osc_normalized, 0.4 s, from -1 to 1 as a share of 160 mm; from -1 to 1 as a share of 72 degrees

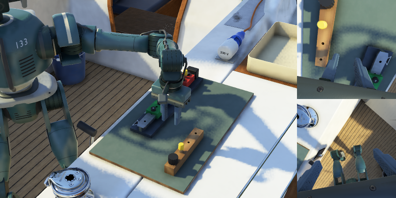R 449 -72 344, 0 0 -100, 0 -100 0, 110. L 435 462 109, 0 0 -100, -75 -67 0, 33. Base. Camera 1438 111 956, -78 22 -59, 29 96 -3

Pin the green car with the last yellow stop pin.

[0.000, 0.000, 0.000, 0.000, 0.000, 0.000, -1.00, 0.429, 0.018, -0.037, 0.000, 0.000, 0.000, 0.41, 0.000, 0.000, 0.000]
